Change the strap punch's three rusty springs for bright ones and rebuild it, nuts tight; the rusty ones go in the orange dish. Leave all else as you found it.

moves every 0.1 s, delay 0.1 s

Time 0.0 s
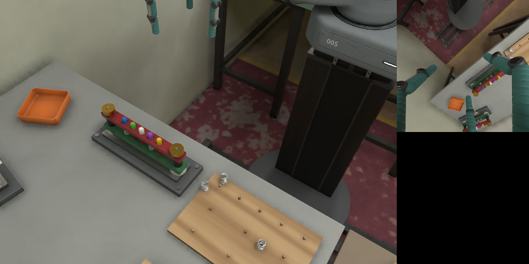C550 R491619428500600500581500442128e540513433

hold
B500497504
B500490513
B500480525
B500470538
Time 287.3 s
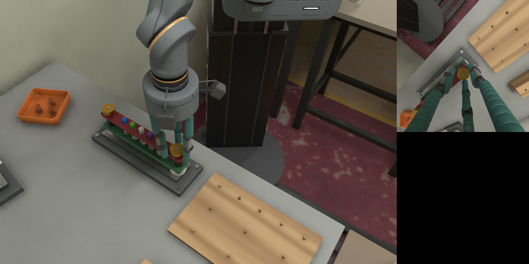C550 R486657368500600500587500451040e503531392

R500500500500442500500
R500500500500441500500
R500500500500441499500
R500500500500442499500
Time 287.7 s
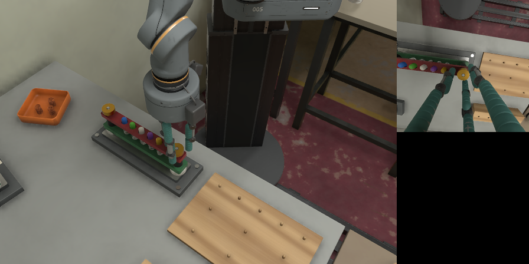C550 R486657368500600500593500537040e501531392

R500500500500441500500
R500500500500441500500
R500500500500441500500
R499500500500441499500
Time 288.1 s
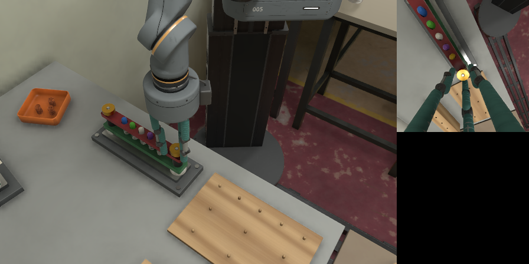C550 R486657368500600500529500596040e499530393

R500500501500441499500
R500500500499444500500
R500500500499449500500
R500500500500462500481
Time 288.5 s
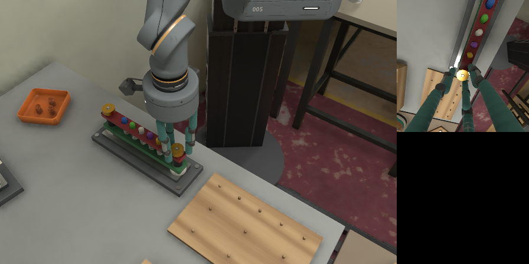C550 R486657368500600500446500584040e498531394

R500500500500481500500
R500500500500493500500
hold
hold
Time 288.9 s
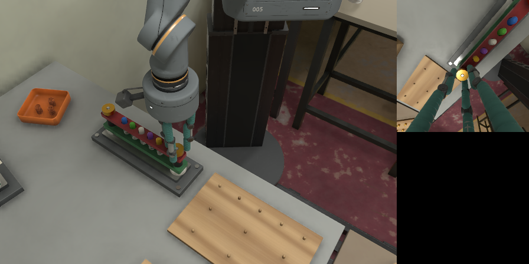C550 R486657368500600500426500567033e497531394

hold
hold
hold
hold
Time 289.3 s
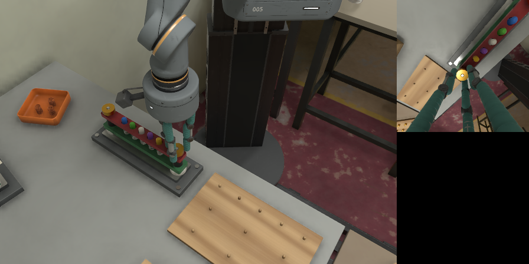C550 R486657368500600500426500567031e497531394

R500500500500516500500
R500500500500533500500
R500500500500546500500
R500500500500554500500
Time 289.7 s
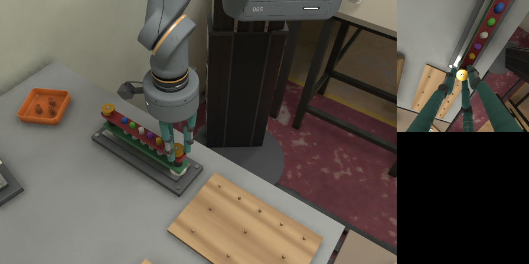C550 R486657368500600500452500588031e498531394

R500500500500558500500
R499500500500558500500
R499500500500559500500
R499500500500559500500
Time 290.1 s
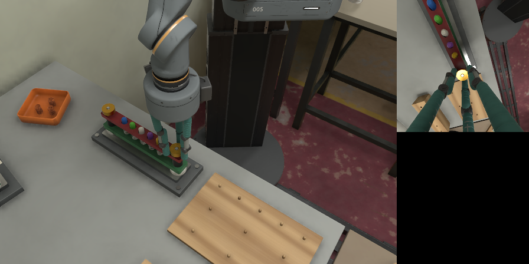C550 R487657368500600500526500597031e499530393

R499500500500559500500
R498500500500559500500
R498500500500560500500
R498500500500559500500
